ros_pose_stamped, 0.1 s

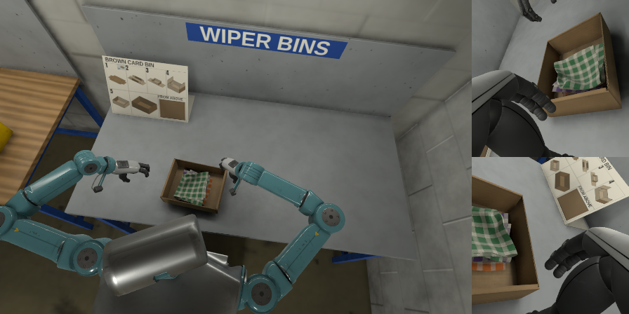R 483 -70 990, 0 0 -100, 66 75 0, 60, tips 15 10 125, 21 84 125, 4 84 126. L 389 303 989, 0 -1 -100, -56 83 0, 60, tips 15 -9 124, 21 -85 125, 4 -85 125. Base. Camera 82 -134 1978, 44 5 -90, 20 -98 5
right_pose: {position: {x: 0.4834, y: -0.0704, z: 0.9901}, orientation: {x: -0.352, y: -0.936, z: -0.002, w: 0.000}}
right_gripper: {position: 0.0597}
right_thumb: {thumb_x: 0.0150, thumb_y: 0.0096, thumb_z: 0.1246}
right_index: {index_x: 0.0215, index_y: 0.0845, index_z: 0.1253}
right_middle: {middle_x: 0.0040, middle_y: 0.0842, middle_z: 0.1255}
left_pose: {position: {x: 0.3893, y: 0.3034, z: 0.9892}, orientation: {x: 0.295, y: -0.956, z: 0.003, w: 0.001}}
left_gripper: {position: 0.0603}
left_thumb: {thumb_x: 0.0150, thumb_y: -0.0095, thumb_z: 0.1243}
left_index: {index_x: 0.0214, index_y: -0.0847, index_z: 0.1254}
left_middle: {middle_x: 0.0039, middle_y: -0.0849, middle_z: 0.1253}
base: {forward: 0.0000, left: 0.0000, turn_left: 0.000}

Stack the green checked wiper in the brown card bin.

right_pose: {position: {x: 0.4789, y: -0.0970, z: 0.9961}, orientation: {x: -0.381, y: -0.925, z: 0.002, w: 0.001}}
right_gripper: {position: 0.0657}
right_thumb: {thumb_x: 0.0150, thumb_y: 0.0076, thumb_z: 0.1245}
right_index: {index_x: 0.0215, index_y: 0.0855, index_z: 0.1253}
right_middle: {middle_x: 0.0040, middle_y: 0.0862, middle_z: 0.1255}
left_pose: {position: {x: 0.3905, y: 0.3186, z: 0.9952}, orientation: {x: 0.324, y: -0.946, z: 0.003, w: 0.001}}
left_gripper: {position: 0.0661}
left_thumb: {thumb_x: 0.0150, thumb_y: -0.0074, thumb_z: 0.1243}
left_index: {index_x: 0.0214, index_y: -0.0857, index_z: 0.1254}
left_middle: {middle_x: 0.0039, middle_y: -0.0859, middle_z: 0.1253}
base: {forward: 0.0000, left: -0.0001, turn_left: 0.000}
